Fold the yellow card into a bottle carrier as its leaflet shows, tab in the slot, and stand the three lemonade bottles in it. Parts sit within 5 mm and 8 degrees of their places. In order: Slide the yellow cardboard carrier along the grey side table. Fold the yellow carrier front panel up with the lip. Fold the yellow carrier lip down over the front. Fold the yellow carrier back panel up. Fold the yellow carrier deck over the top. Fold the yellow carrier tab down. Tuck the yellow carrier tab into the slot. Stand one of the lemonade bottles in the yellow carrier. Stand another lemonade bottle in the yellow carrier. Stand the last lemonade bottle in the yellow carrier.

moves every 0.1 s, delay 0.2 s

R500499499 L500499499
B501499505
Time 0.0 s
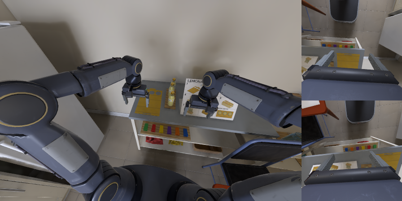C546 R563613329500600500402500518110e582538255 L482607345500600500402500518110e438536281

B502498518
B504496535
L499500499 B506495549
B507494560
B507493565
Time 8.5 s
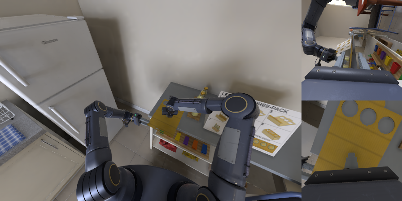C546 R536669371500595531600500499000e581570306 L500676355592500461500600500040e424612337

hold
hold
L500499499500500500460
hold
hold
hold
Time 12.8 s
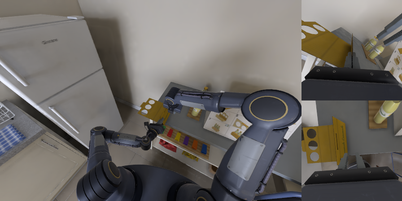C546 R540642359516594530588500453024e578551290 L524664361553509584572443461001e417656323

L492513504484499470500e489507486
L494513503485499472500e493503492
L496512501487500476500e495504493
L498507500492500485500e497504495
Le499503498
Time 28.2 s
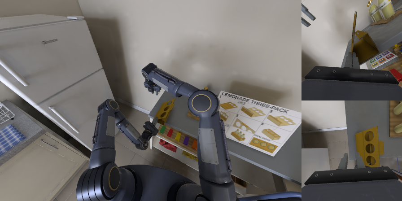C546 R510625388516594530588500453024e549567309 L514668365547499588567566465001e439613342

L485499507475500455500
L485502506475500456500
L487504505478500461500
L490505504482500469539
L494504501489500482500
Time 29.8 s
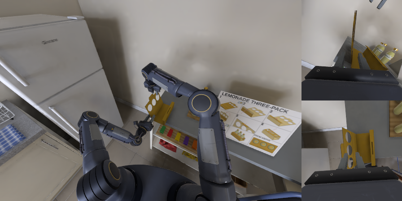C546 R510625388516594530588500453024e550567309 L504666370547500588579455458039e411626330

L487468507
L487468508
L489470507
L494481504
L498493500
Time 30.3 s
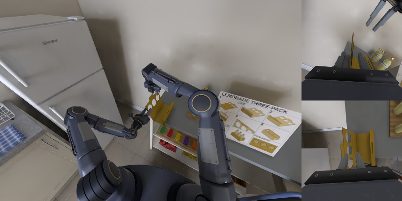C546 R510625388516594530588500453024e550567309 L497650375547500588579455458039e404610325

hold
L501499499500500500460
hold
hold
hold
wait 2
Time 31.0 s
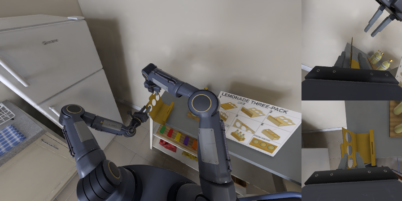C546 R510625388516594530588500453024e550567309 L496647375547500588579455458039e403604323

hold
hold
hold
hold
L506498496503500506500
L512496493507500511500
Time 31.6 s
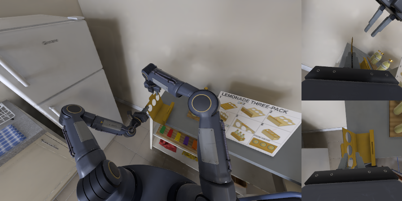C546 R510625388516594530588500453024e550567309 L496647376547500588579455458001e403604323

L516495491508500514500
L515496491507500514500
L515496491507500514500
R501500498 L516497491507500514500
R501507499 L516497491507500514500
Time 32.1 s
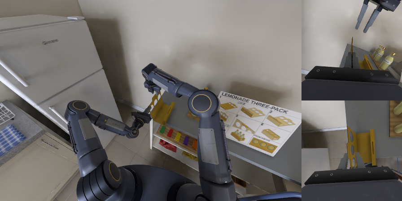C546 R510625388516594530588500453024e550567309 L501645373547499588585474454001e410601328

R501514499 L514497492506500514500
R501517499 L509498495504500509500
R501516498
R503511498
R505506497
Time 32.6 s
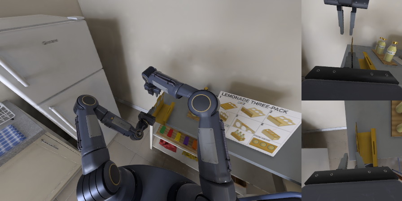C546 R510630388516594530588500453024e550568310 L508643369547500588588500453001e420596333

R507501495
R509500494
R509501494
R510503494500500500500
R509504494
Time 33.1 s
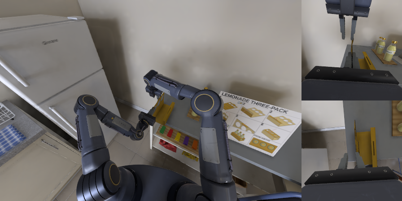C546 R512634387516594530588500453023e553567310 L508643369547500588588500453001e420596333

R509505494
R508507495
R507509496
R505509497
R503508498
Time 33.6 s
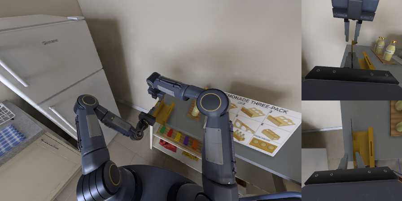C546 R516636384516594530588500453023e557566308 L508643369548500588588500452001e420596333

R500508499
R498508500
R498508500
R498506501
R499503500
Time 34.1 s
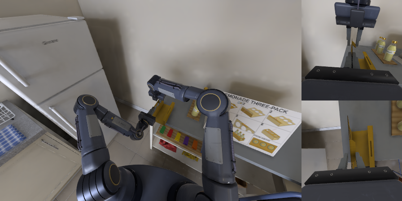C546 R517641384516594530588500453024e557567309 L508643369547500588588500453001e420596333

hold
hold
R500499499500500500485
hold
hold
hold
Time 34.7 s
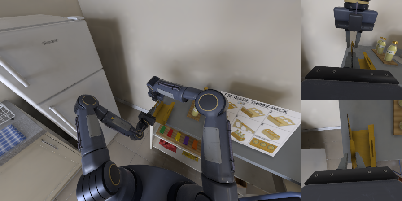C546 R516642385517594530588499453024e557568310 L508643369547500588588500453001e420596333

hold
L501500498
hold
R500499499
hold
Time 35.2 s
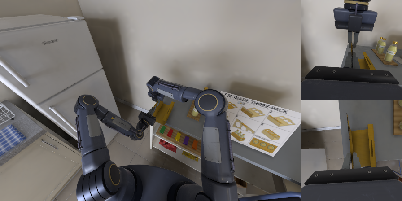C546 R516643385517594530588499453008e557568310 L508643369547500589589500453001e420596333

hold
L501500498500501500523
hold
hold
hold
hold
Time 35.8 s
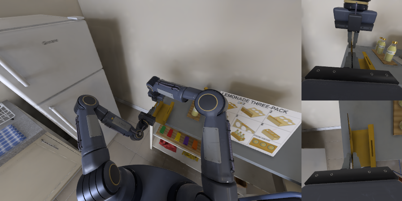C546 R516643385517594530588499453008e556568310 L508643369547499588588500453001e420597333

R501499499500500501497
L500501499
R501499498501500500500 L501514499499500499500e499517503
L501528499499500498500
L501534499499500497500
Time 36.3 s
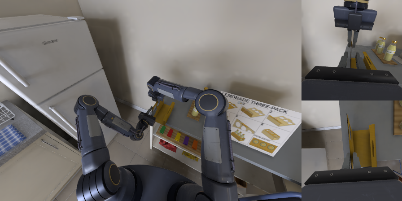C546 R516642385516594530588500453008e557568310 L508644369547500588588500453024e420597333

R500500500500500500505 L501535499498500497500
L501536499498500497500
L501532498499500497500
L501520498
L501505499
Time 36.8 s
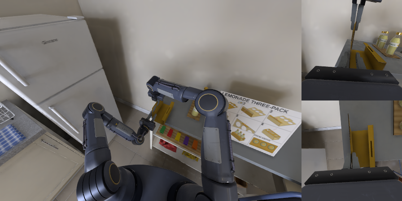C546 R516642385516594530588500453004e557568310 L508663369547500588588493453024e421614336

R501500498500500500497
L501499499500500500476
hold
R501500499500500500504
hold
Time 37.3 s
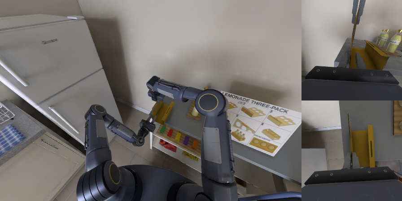C546 R516642385516594530588500453004e557568310 L508666369547500588588492453024e422619336

hold
hold
R501499499500500501540
R501499499500500501540
R500499499500500500535
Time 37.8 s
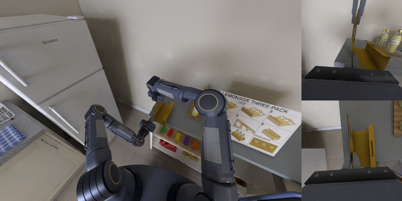C546 R516642385516594530588500453013e557568310 L508666369547500588588492453001e422619336

hold
hold
hold
hold
hold
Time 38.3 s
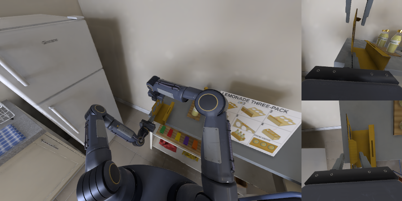C546 R516642385516594530588500453052e557568310 L508666369547500588588492453001e422619336

hold
hold
R505497491 L501500498501500502500
R510495484 L502500498502500504500
R512493482 L502499498502500505500
R511494483 L502499498502500505500
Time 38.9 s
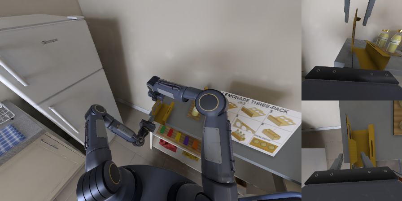C546 R516642383516594530588500453056e558567309 L508666369547500588588493453001e422619336

R511496486
R512499490
R514501492
R516503491
R519506489
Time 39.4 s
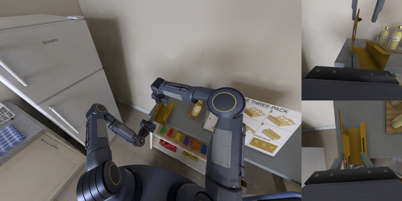C546 R522640376516594530588500453056e564561304 L509666368547500588588500453001e424618337

R519508489
R518511490500500500500
R516513491
R514515492e511503500
R512515493
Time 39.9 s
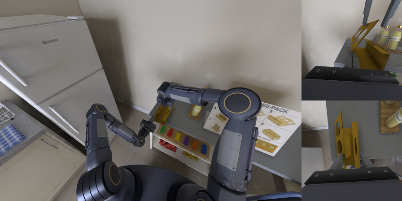C546 R531643371516594530588500453056e571558300 L509666368547500588588500453001e424618337

R509513495
R506511496
R503506497
hold
hold
